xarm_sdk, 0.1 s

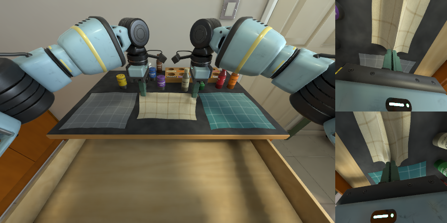R 631 -109 930, 0 0 -100, 100 -3 0, 2. L 639 103 931, -1 0 -100, -100 3 1, 2. Base. Head 0 42. Camera 235 0 1187, 74 0 -67, 0 -100 0
right.set_servo_cartesian([630.8, -109.2, 929.9, -179.7, -0.2, 88.5])
right.set_gripper_position(18)
left.set_servo_cartesian([638.7, 102.6, 930.7, 179.4, 0.1, -91.8])
left.set_gripper_position(18)
base.move(0.0, 0.0, 0.0)
head.move(0.1, 42.0)

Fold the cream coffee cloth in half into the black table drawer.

right.set_servo_cartesian([631.9, -109.3, 948.2, -179.7, -0.1, 88.5])
right.set_gripper_position(2)
left.set_servo_cartesian([639.3, 103.1, 948.8, 179.4, 0.2, -91.8])
left.set_gripper_position(5)
